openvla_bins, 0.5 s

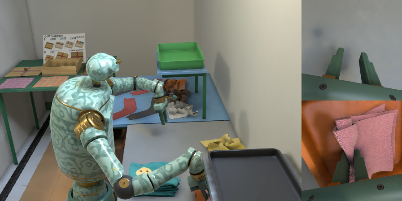R 246 411 1503, 37 85 37, 93 -34 -16, 10. L 79 119 2041, 22 93 30, -36 36 -86, 30. Base. Camera 1027, -5 -92 -40

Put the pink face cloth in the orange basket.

127 129 128 128 128 129 22 128 128 128 128 128 128 70 128 128 128
